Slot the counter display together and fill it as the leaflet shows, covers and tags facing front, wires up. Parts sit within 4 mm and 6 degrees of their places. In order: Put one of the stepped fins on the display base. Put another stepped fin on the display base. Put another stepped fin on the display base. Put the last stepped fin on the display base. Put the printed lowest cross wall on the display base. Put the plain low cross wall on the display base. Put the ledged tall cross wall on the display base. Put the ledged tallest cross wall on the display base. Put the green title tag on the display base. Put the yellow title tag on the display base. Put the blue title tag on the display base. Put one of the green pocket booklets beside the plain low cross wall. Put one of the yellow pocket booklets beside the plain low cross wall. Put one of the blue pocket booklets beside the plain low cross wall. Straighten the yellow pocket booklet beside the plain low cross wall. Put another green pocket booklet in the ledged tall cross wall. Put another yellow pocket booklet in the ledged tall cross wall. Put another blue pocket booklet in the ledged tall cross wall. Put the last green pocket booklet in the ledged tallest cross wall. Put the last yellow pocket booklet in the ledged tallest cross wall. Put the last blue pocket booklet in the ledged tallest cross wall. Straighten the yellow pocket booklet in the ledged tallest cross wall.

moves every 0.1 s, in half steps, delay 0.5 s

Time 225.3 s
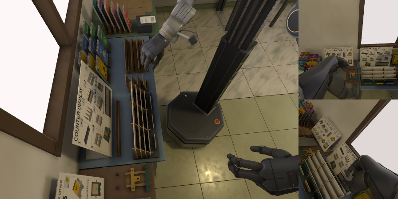C559 R499644374483598488420479444005t515532624i516561625m507543574r490540566l479539560e525659445 L557614280471583548591509540056t515489624i524418625m506417625r490460566l478461560e640619310

R467508549499506501500
R451512569499508504500
R438516582499510504500t500499500
R434518586499510504500
R434518586499510504500
R435518585499510504500
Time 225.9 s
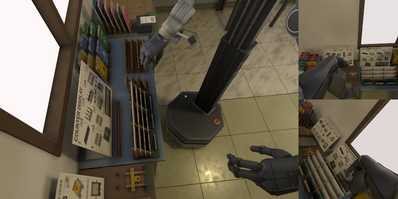C559 R497644376483598489419479445006t515531624i516562625m507543574r490540566l479539560e529660446 L557614280471583548591509540056t515489624i524418625m506417625r490460566l478461560e640619310

R435518585500510503500
R434518586500510503500
R434518586499510504500
R434518586499510504500
R434516586499510504500
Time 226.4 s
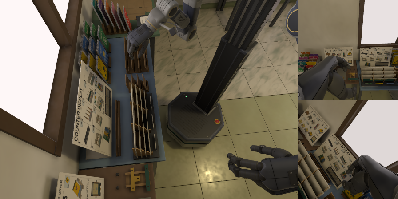C559 R481649397479597489416476452010t515529624i515565625m507543574r490540566l479539560e548663454 L557613280471583548591509540056t515489624i524418625m506417625r490460566l478461560e640619310

R434516586499510504500
R435518585499512504500
R435518585499512504500
R435518585499510504500
R437518586499510504500
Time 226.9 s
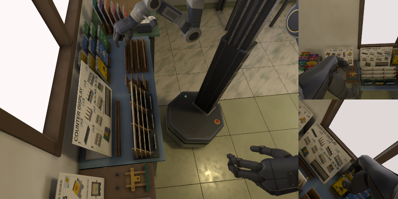C559 R463654420475596490412473460010t515529624i515565625m507543574r490540566l479539560e552663453 L557613280471583548591509540056t515489624i524418625m506417625r490460566l478461560e640619310

R437516586499510504500
R435516585500510503500e454492525
R434518583500510503500
R435518585499512504500
R437518583499512504500
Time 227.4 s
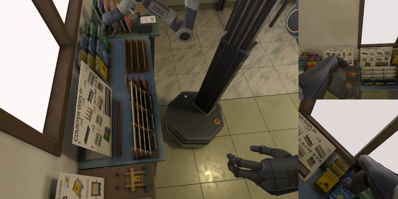C559 R444659442471595491410470469010t515529624i515565625m507543574r490540566l479539560e544663454 L557613280471583548591509540056t515489624i524418625m506417625r490460566l478461560e640619310

R437516583499510504500
R435516585499510504500
R437518583499510504500
R437518581499510504500
R439526572502510504500
